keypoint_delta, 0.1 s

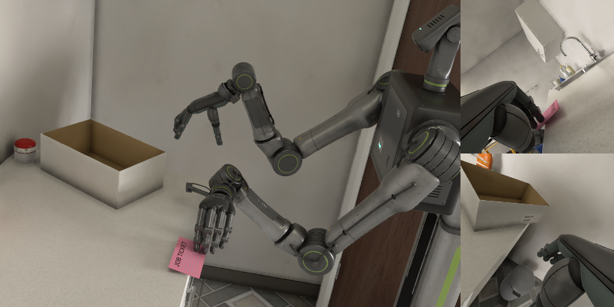R -5 692 1632, 0 100 0, -100 0 9, 114, tips 18 -13 147, 25 124 148, 5 125 149, -15 125 145, -33 123 122. L 35 776 1146, -10 71 -70, 10 71 70, 11, tips 18 -41 149, 25 -71 150, 5 -69 150, -15 -67 145, -33 -68 130. Camera 783, 6 41 91, 99 -14 0

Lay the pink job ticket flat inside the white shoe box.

R500500500 L500500500499492492501508508t501484494i500508497m500503498r500501500l500500500
